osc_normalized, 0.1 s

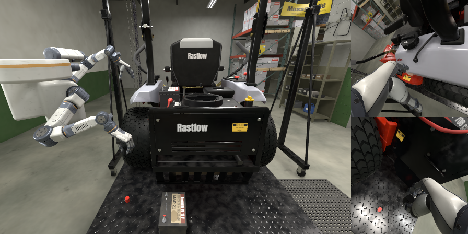R 168 -458 1008, -7 6 -100, 83 -55 -9, 18, tips 15 33 123, 21 66 125, 4 66 125, -13 61 122, -27 63 109. L 460 -8 1356, 0 0 -100, -100 0 0, 96, tips 15 12 123, 21 -106 124, 4 -106 125, -13 -107 122, -28 -104 102. Camera -168 -1222 1476, 65 68 -33, 72 -69 -1

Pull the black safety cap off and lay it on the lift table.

[-0.027, -0.002, -0.144, -0.014, -0.018, -0.018, 0.94, 0.000, 0.000, 0.000, 0.000, 0.000, 0.000, 0.000, 0.000, 0.000, 0.000, 0.000, 0.000, 0.000, 0.000, 0.000, 0.000, 0.000, 0.000, 0.000, 0.000, 0.000, -1.00, 0.000, 0.000, 0.000, 0.000, 0.000, 0.000, 0.000, 0.000, 0.000, 0.000, 0.000, 0.000, 0.000, 0.000, 0.000]
